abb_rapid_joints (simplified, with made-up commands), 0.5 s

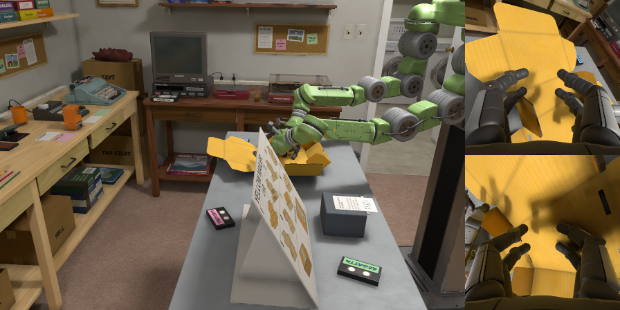R joints -12 6 68 21 50 -82 155, 649 32 913, 34 50 -80, -43 -67 -60, 45, tips 18 -30 146, 18 31 147, -18 31 147, -18 -30 146. L joints 7 27 33 37 72 -80 79, 760 111 963, 54 -63 -55, -48 -77 42, 45, tips 18 31 146, 18 -30 146, -18 -36 148, -18 31 146. Torso joints 714. Base. Camera 960 1432 1522, -6 -91 -40, -100 6 1
T_ROB_R: MoveAbsJ [-12.0,5.6,68.5,21.2,50.4,-81.8,154.8], v10, fine, tool0;
T_ROB_R: g_MoveTo 45.1;
T_ROB_R: Set_thumb [18.4,-30.4,146.5];
T_ROB_R: Set_index [18.4,30.8,146.7];
T_ROB_R: Set_middle [-18.4,30.6,146.6];
T_ROB_R: Set_ring [-18.4,-30.0,146.2];
T_ROB_L: MoveAbsJ [7.5,27.5,32.8,37.1,71.9,-80.1,78.9], v10, fine, tool0;
T_ROB_L: g_MoveTo 45.2;
T_ROB_L: Set_thumb [18.4,30.7,146.3];
T_ROB_L: Set_index [18.4,-30.4,146.4];
T_ROB_L: Set_middle [-18.4,-35.5,147.6];
T_ROB_L: Set_ring [-18.4,30.6,146.2];
Set_torso [713.8];
Set_base [0.0,0.0,0.0];

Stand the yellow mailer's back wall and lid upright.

T_ROB_R: MoveAbsJ [-11.6,5.8,66.4,21.0,50.4,-80.5,152.8], v40, fine, tool0;
T_ROB_R: g_MoveTo 63.3;
T_ROB_R: Set_thumb [18.4,-30.1,146.2];
T_ROB_R: Set_index [18.4,48.8,147.7];
T_ROB_R: Set_middle [-18.4,59.0,147.6];
T_ROB_R: Set_ring [-18.4,-30.2,146.2];
T_ROB_L: MoveAbsJ [8.2,13.1,45.0,46.9,72.9,-88.1,88.4], v150, fine, tool0;
T_ROB_L: g_MoveTo 45.1;
T_ROB_L: Set_thumb [18.4,30.4,146.1];
T_ROB_L: Set_index [18.4,-30.3,146.4];
T_ROB_L: Set_middle [-18.4,-26.2,145.2];
T_ROB_L: Set_ring [-18.4,30.9,146.3];
Set_torso [712.5];
Set_base [-0.2,0.2,0.0];
